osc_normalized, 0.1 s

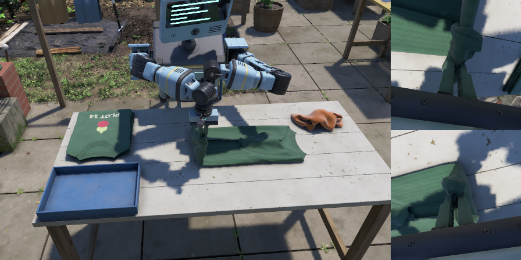R 585 36 948, 0 0 -100, 1 -100 0, 9. L 394 31 947, 1 -25 -97, -1 -97 25, 8. Base. Camera 1601 -62 1798, -78 5 -63, 6 100 0

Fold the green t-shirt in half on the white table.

[0.000, 0.000, 0.000, 0.000, 0.000, 0.000, 0.87, 0.000, 0.000, 0.000, 0.000, 0.000, 0.000, 0.87, 0.000, 0.083, 0.000]
